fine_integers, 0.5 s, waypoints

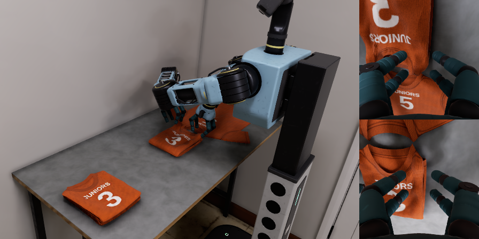R 315 -5 73, 20 0 -98, -98 -3 -20, 39, tips 19 -28 131, 19 27 131, -19 27 131, -19 -27 130. L 466 -3 72, -21 0 -98, 98 -2 -21, 39, tips 19 28 131, 19 -27 130, -19 -27 130, -19 27 131. Base. Camera -327 1063 747, 52 -73 -45, -79 -61 8
31501,-482,7267,-21468,20878,-2172,3876,1853,-2815,13125,1857,2682,13055,-1857,2683,13053,-1857,-2687,13050,46600,-333,7203,-21298,-20913,2200,3872,1864,2815,13050,1857,-2677,13050,-1857,-2685,13050,-1857,2679,13070,0,0,0

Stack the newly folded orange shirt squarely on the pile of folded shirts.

32022,-466,4613,-21216,21089,-2182,4155,1853,-2880,13176,1857,2907,13080,-1857,2908,13077,-1857,-2912,13074,46020,-352,4598,-21052,-21093,2147,4152,1864,2964,13084,1857,-2879,13086,-1857,-2886,13086,-1857,2934,13094,-3,8,-2
